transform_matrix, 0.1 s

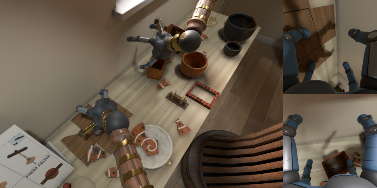R 714 -301 184, 70 -42 -57, -71 -39 -58, 195, tips 0 -109 179, 109 0 178, 0 109 179, -108 0 178. L 856 67 66, 61 -39 -69, 79 34 50, 151, tips 0 82 179, 83 -4 179, 1 -89 179, -81 0 179. Base. Camera 546 334 720, 17 -53 -83, -96 -29 -2
right matrix: -0.018 -0.712 0.702 0.714 -0.816 -0.395 -0.421 -0.301 0.577 -0.581 -0.574 0.184; gripper: 0.195; thumb: 0.000 -0.109 0.179; index: 0.109 0.000 0.178; middle: 0.000 0.109 0.179; ring: -0.108 0.000 0.178
left matrix: -0.045 0.795 0.605 0.856 0.855 0.344 -0.388 0.067 -0.517 0.500 -0.695 0.066; gripper: 0.151; thumb: 0.000 0.082 0.179; index: 0.083 -0.004 0.179; middle: 0.001 -0.089 0.179; ring: -0.081 0.000 0.179
base: 0.000 0.000 0.000

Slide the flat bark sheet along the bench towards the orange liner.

right matrix: 0.089 -0.655 0.750 0.706 -0.812 -0.484 -0.326 -0.304 0.577 -0.580 -0.575 0.184; middle: 0.000 0.109 0.178
left matrix: -0.150 0.833 0.532 0.853 0.881 0.357 -0.311 0.076 -0.449 0.422 -0.788 0.074; gripper: 0.188; thumb: 0.000 0.098 0.179; index: 0.105 -0.003 0.178; middle: 0.002 -0.113 0.175; ring: -0.099 0.000 0.179
